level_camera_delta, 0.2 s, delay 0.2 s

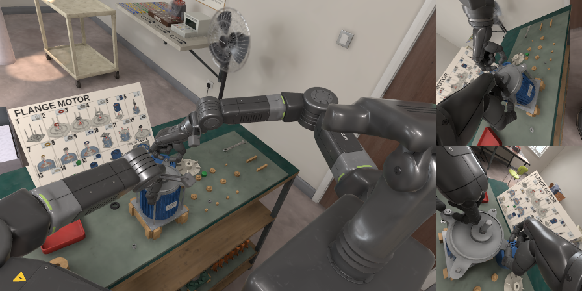R -56 620 661, 0 100 0, -99 0 14, 6, tips 17 32 106, 18 62 108, 6 43 69, -10 41 60, -21 40 55. L -68 620 520, -1 100 -1, -6 -1 -100, 6, tips 17 -32 106, 18 -62 108, 7 -44 70, -10 -42 59, -22 -40 54. Base. Camera 1664, 11 62 77, 99 -17 0

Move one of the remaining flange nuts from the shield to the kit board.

R501500500500566500500t500500500i500500500m500500504r500499505l500500503 L501500502500565500501t500500500i499500500m499501502r500500503l501500502 B500500500
